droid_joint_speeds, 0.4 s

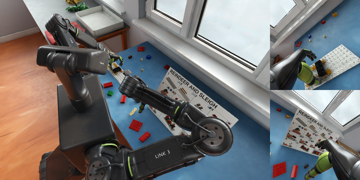R joints 114 12 -81 133 85 -103 119, 294 12 258, 0 0 -100, 100 0 0, 96, tips 15 -12 123, 21 106 124, 4 106 125, -13 107 122, -28 104 102. L joints 28 122 -80 111 150 -3 -42, 252 583 60, 0 -2 -100, -97 -26 0, 68, tips 15 -5 124, 24 -88 125, 7 -89 125, -10 -40 66, -22 -39 58. Torso joints 327. Base. Camera 89 -373 875, 20 63 -75, 94 -33 -2

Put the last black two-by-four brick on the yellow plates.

[0.00, 0.00, 0.00, 0.00, 0.00, 0.00, 0.00, 0.00, 0.000, 0.000, 0.000, 0.000, 0.000, 0.000, 0.000, 0.000, 0.000, 0.000, 0.000, 0.000, 0.000, 0.000, 0.000, 0.06, 0.13, 0.07, 0.04, -0.43, -0.14, 0.47, 0.57, 0.000, -0.031, -0.001, -0.001, 0.023, 0.000, 0.000, 0.022, -0.001, 0.000, 0.000, 0.000, 0.000, 0.000, 0.000, 0.001, 0.000, 0.000, 0.000]
